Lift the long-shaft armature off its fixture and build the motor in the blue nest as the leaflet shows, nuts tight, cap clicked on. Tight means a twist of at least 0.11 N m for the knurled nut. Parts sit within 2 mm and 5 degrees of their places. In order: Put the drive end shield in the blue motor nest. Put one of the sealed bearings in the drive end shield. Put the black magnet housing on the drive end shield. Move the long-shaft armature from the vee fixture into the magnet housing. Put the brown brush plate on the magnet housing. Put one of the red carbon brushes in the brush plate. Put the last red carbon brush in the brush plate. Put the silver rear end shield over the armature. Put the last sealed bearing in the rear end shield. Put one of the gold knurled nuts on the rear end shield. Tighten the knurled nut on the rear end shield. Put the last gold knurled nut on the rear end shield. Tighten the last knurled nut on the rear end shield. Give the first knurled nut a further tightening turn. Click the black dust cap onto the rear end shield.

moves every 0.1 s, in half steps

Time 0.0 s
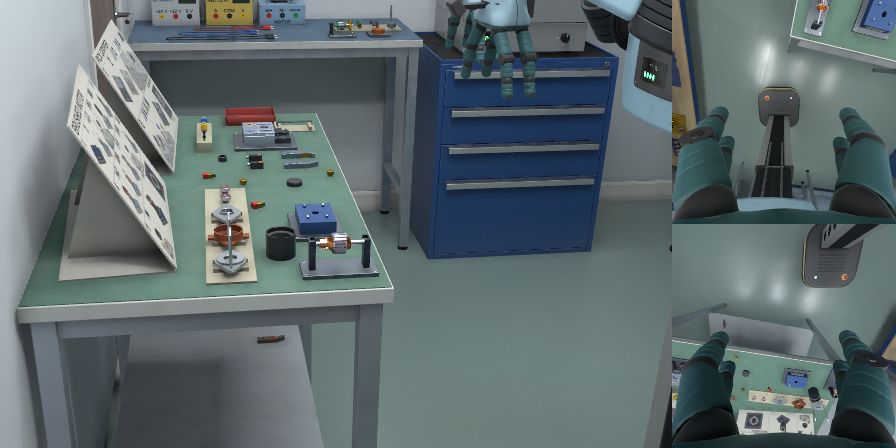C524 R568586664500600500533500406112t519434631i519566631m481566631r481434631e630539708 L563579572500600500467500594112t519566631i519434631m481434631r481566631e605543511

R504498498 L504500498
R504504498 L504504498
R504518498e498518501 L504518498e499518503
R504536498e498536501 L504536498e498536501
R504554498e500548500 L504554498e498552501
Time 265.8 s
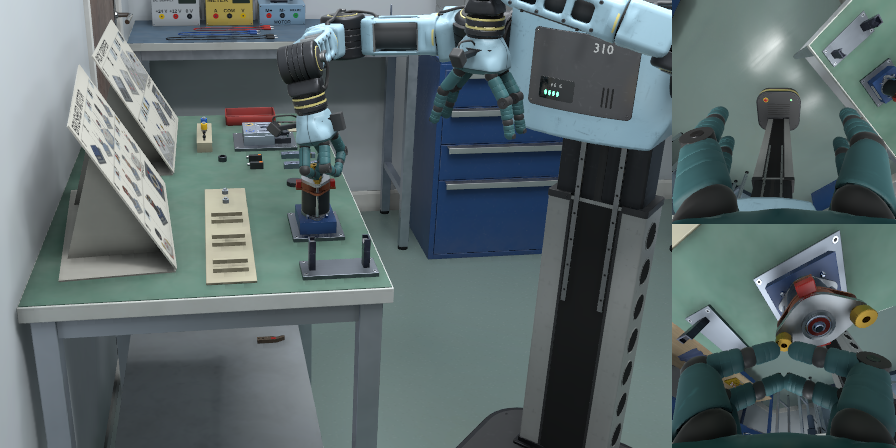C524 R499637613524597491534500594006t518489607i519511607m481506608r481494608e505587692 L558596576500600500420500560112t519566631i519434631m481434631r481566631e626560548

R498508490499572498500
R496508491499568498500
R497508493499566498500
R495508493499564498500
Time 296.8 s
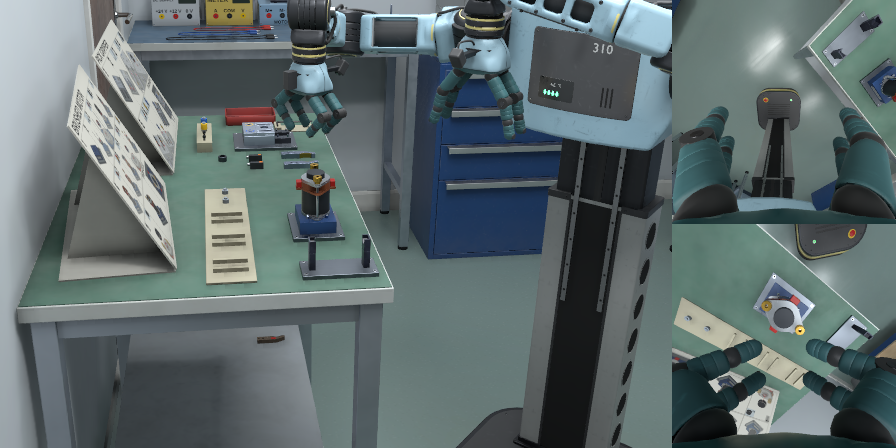C524 R489618620499600500570500428038t518473611i519527612m481527611r481474611e505586692 L557596576500600500420500560112t519566631i519434631m481434631r481566631e626560548

R503582501
R505588502
R505580502
R504564500
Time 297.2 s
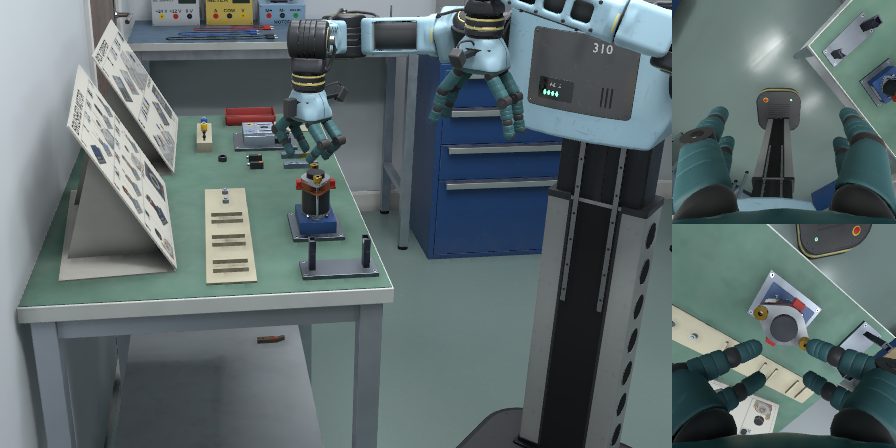C524 R489631620499600500570501428038t518473611i519527612m481527611r481474611e506587694 L557596576500600500420500560112t519566631i519434631m481434631r481566631e626560548

R503548501
R503532501
R503520501
hold
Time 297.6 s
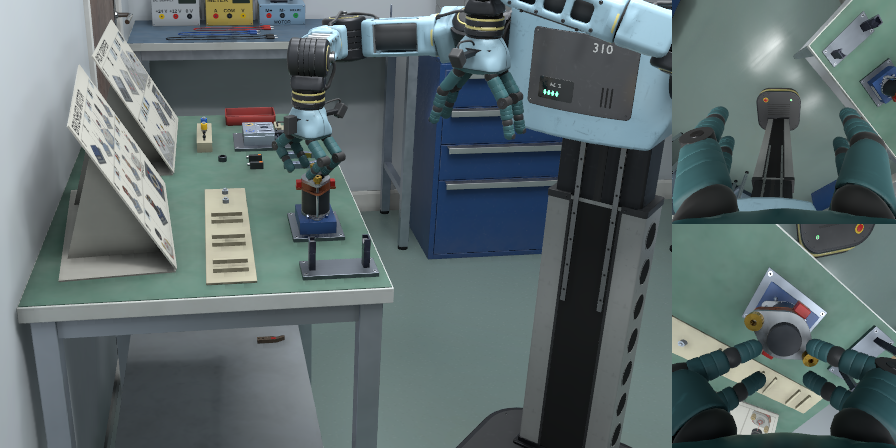C524 R489638620499600500570500428038t518473611i519527612m481527611r481474611e507588695 L557596576500600500420500560112t519566631i519434631m481434631r481566631e626560548

hold
hold
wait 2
R503500501t500509497i500491497m500491498r500508498
Rt500502499i500497499m500497499r500503499
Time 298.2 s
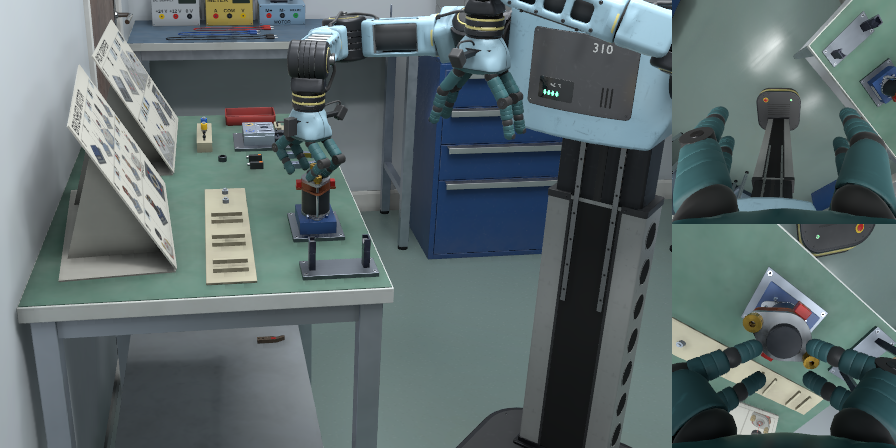C524 R489638620499600500570500428035t518475611i519526611m481526611r481475611e507588695 L557596576500600500420500560112t519566631i519434631m481434631r481566631e626560548

Rt500501498i500498498m500498498r500502498
Rt500504499i500495499m500496499r500504499
Rt500505498i500495497m500495498r500505498
Rt500505500i500495499m500496500r500504500
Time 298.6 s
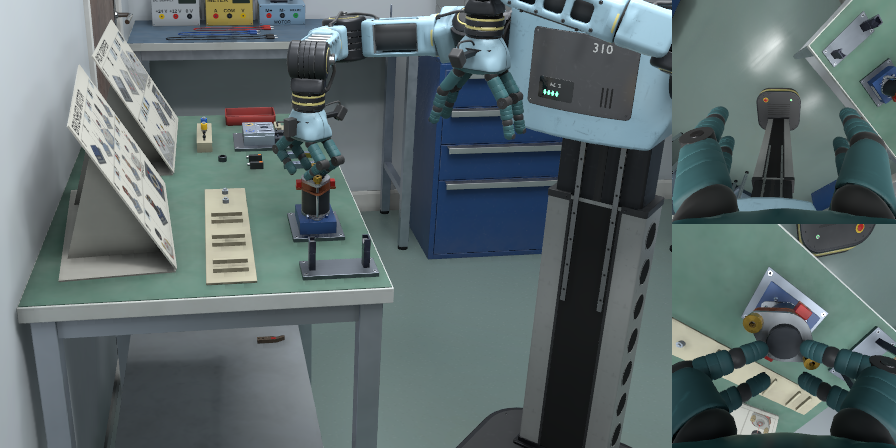C524 R489639620499600500570500428024t518480609i519521609m481520609r481480609e507588695 L557596576500600500420500560112t519566631i519434631m481434631r481566631e626560548

Rt500501499i500496498m500497498r500503498
Rt500502499i500495498m500495498r500505498
R504498500t500504498i500493497m500495497r500505497
R503496501m500495498r500505498
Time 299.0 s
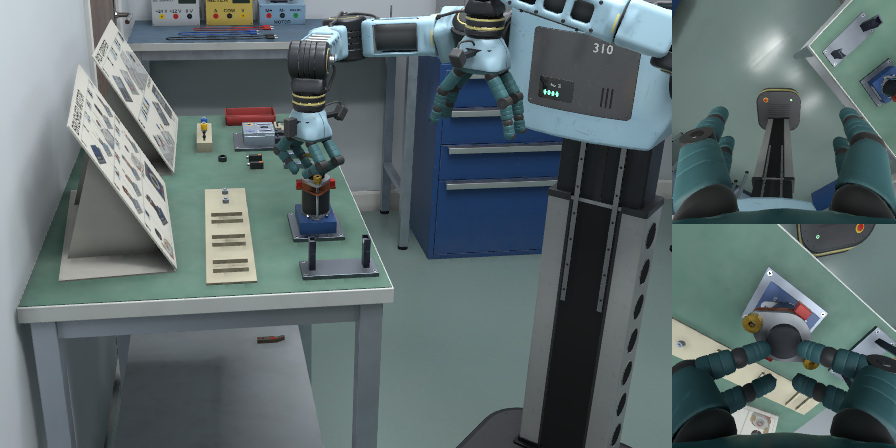C524 R489639620499600500570500428022t518481609i519519609m481515607r481485606e507588695 L557596576500600500420500560112t519566631i519434631m481434631r481566631e626560548

R503494501t500505498
R503492501t500504498m500499500r500501500
Rt500503498i500495497m500501501r500499501
Rt500502499i500496498m500502502r500498502
hold
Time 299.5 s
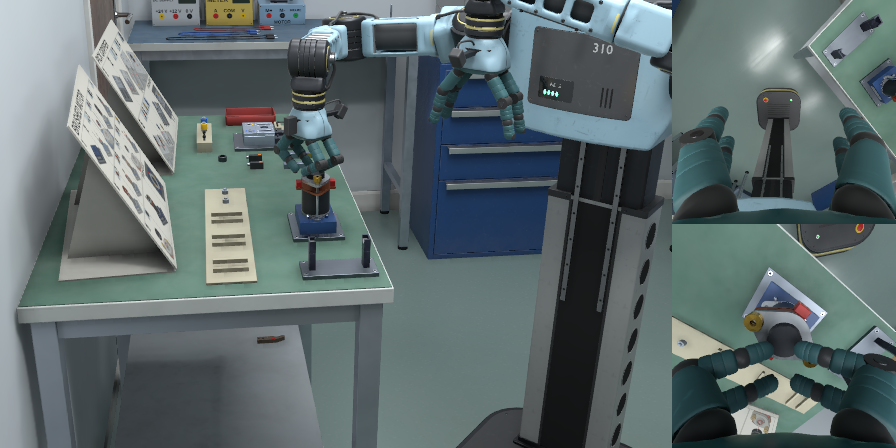C524 R489638620499600500570500428016t518484608i519516607m481514607r481486607e507588695 L557596576500600500420500560112t519566631i519434631m481434631r481566631e626560548

Rt500498502i500502502m500504503r500496503
Rm500504502r500496502
Rt500499501m500503501
hold
Ri500501500
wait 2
Rt500491502i500509502m500509502r500491502
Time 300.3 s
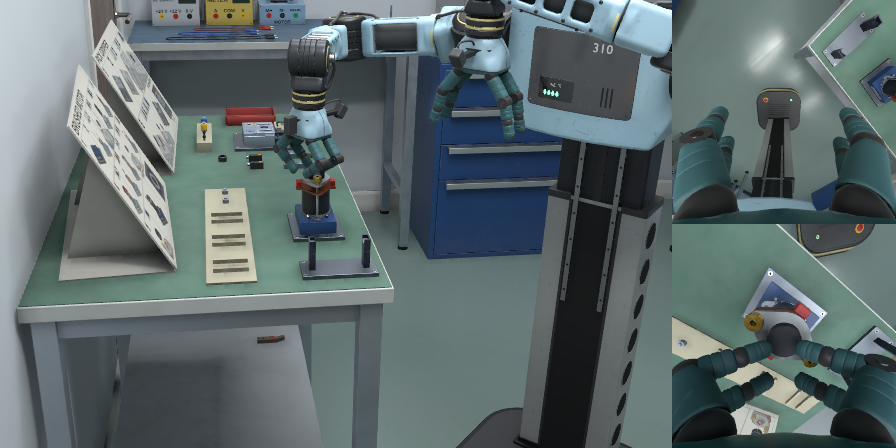C524 R489638620499600500570500428020t518482609i519518609m481518609r481482609e507588695 L557596576500600500420500560112t519566631i519434631m481434631r481566631e626560548

hold
hold
hold
hold
hold
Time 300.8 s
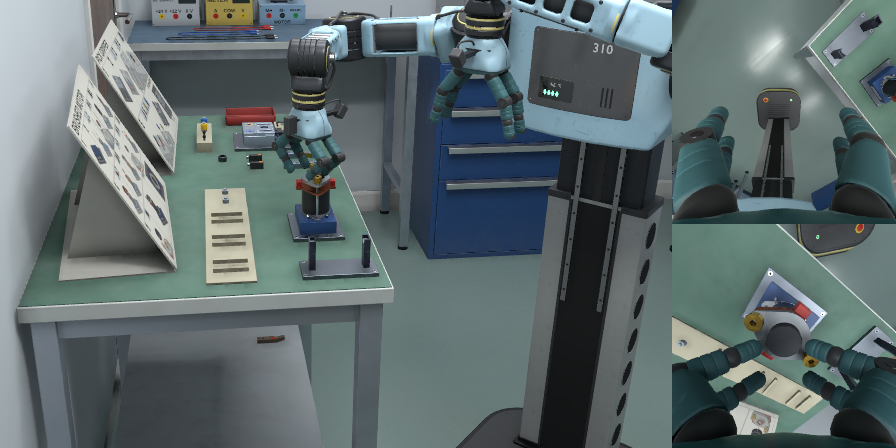C524 R489638620499600500570500428037t518473611i519526611m481526611r481473611e507588695 L557596576500600500420500560112t519566631i519434631m481434631r481566631e626560548

R504490500
R504478500
R504458500
R503432501
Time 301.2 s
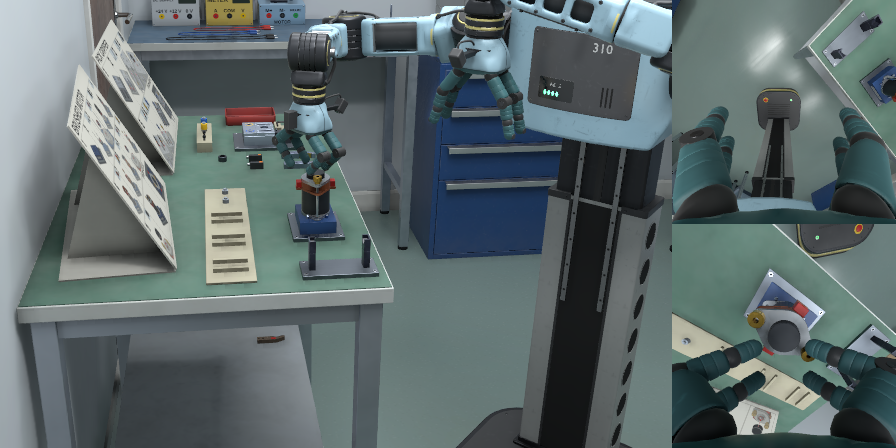C524 R490634620499600500570500428037t518473611i519527611m481527611r481473611e507588695 L557596576500600500420500560112t519566631i519434631m481434631r481566631e626560548

R502414499e494484490
R502406499
R503412501
R503430501
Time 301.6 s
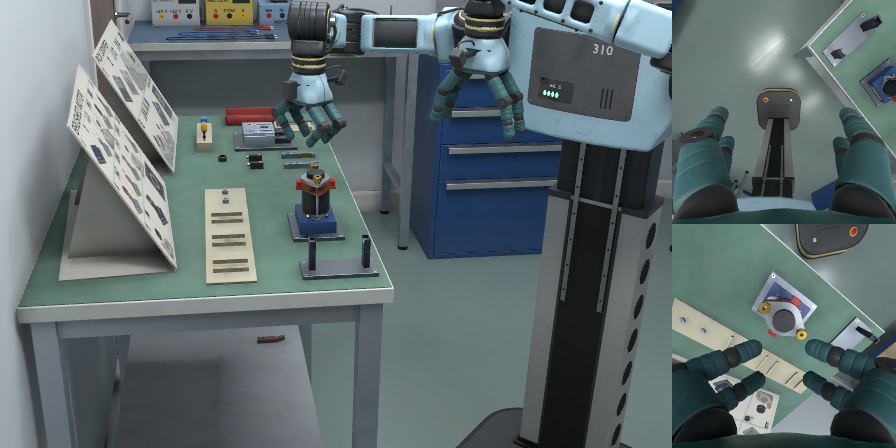C524 R489621620499600500570500428037t518473611i519527611m481527611r481473611e506585693 L557596576500600500420500560112t519566631i519434631m481434631r481566631e626560548

R503450501
R504468500
R504480500
hold
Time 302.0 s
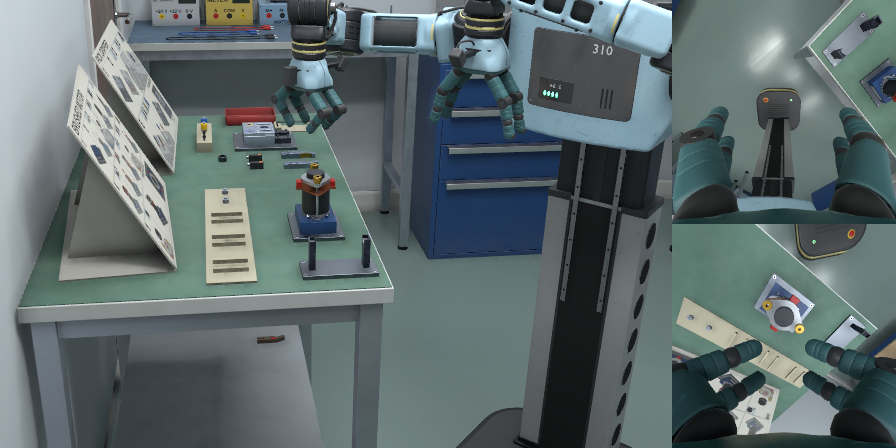C524 R489615620499600500570500428037t518473611i519527611m481527611r481473611e505584691 L557596576500600500420500560112t519566631i519434631m481434631r481566631e626560548

hold
hold
hold
hold
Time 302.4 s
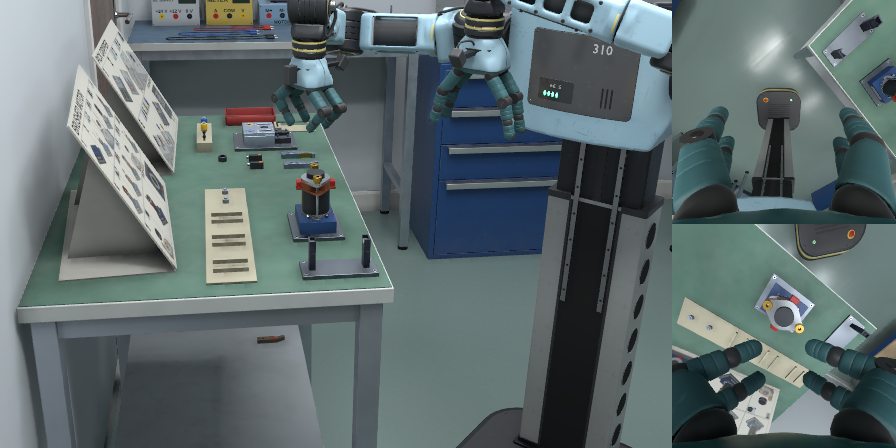C524 R489615620499600500570500428037t518473611i519527611m481527611r481473611e505584691 L557596576500600500420500560112t519566631i519434631m481434631r481566631e626560548

hold
hold
hold
hold
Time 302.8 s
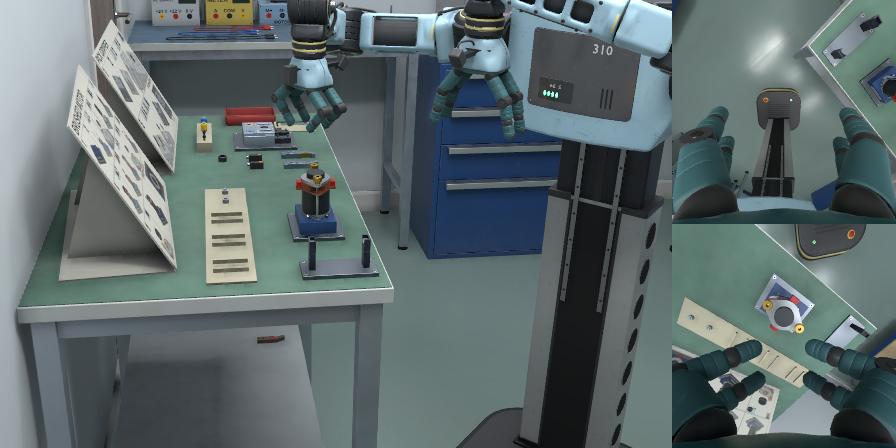C524 R489615620499600500570500428037t518473611i519527611m481527611r481473611e505584691 L557596576500600500420500560112t519566631i519434631m481434631r481566631e626560548

done
